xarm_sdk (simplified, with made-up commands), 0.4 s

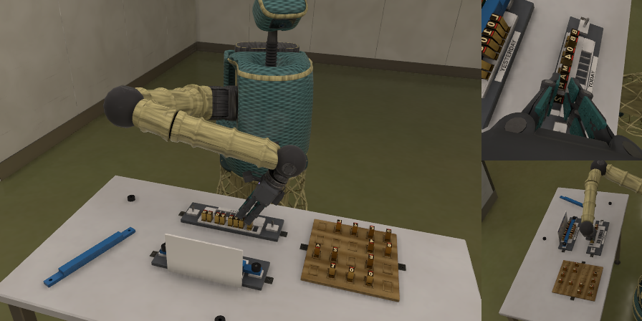R 598 -108 948, -15 -47 -87, -95 32 0, 18. Base. Camera 1622 -180 1703, -87 4 -49, 3 100 2
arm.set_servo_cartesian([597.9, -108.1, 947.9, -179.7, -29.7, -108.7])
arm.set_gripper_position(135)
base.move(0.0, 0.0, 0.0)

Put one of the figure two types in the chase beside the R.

arm.set_servo_cartesian([597.9, -108.4, 944.5, -179.7, -29.7, -108.7])
arm.set_gripper_position(0)
